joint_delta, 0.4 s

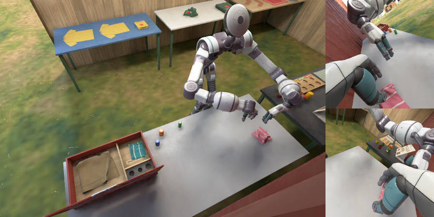R joints 102 47 -80 97 106 -65 -51, 705 -118 182, 5 -2 -100, -7 100 -3, 54, tips 22 21 153, 30 95 154, 6 97 154. L joints 85 29 -51 84 87 -78 -44, 784 33 190, 5 -4 -100, -5 100 -5, 48, tips 22 -25 153, 30 -93 154, 6 -94 155. Torso joints 469. Base. Camera 1196 -1108 1369, -57 24 -78, 38 92 0

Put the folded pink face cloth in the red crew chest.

R484452502437486509455489t500506500i500494500m500494500 L516451498390495505461496t500498500i500502499m500504500
